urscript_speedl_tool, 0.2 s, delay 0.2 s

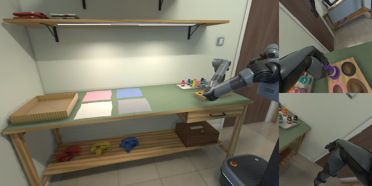R 1096 284 1331, 0 100 0, -17 0 98, 96, tips 17 -13 122, 29 106 123, 6 107 125, -18 107 121. L 766 388 1264, 0 100 0, -77 0 -64, 14, tips 17 -32 123, 25 -61 124, 6 -63 125, -14 -43 56. Base. Camera 489, -1 36 93, 100 2 0

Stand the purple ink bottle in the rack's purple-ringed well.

speedl(in_tool([0.000, 0.000, 0.000, 0.00, 0.00, 0.00]), a=5) # right
rq_move(0) # right
set_thumb([0.000, 0.000, 0.000]) # right
set_index([0.000, 0.000, 0.000]) # right
set_middle([0.000, 0.000, 0.000]) # right
set_ring([0.000, 0.000, 0.000]) # right
speedl(in_tool([-0.001, -0.001, 0.025, 0.00, 0.00, 0.00]), a=5) # left
rq_move(253) # left
set_thumb([0.000, 0.000, 0.000]) # left
set_index([0.000, 0.000, 0.000]) # left
set_middle([0.000, 0.000, 0.000]) # left
set_ring([0.000, 0.000, 0.000]) # left
set_base([0.000, 0.000, 0.00])
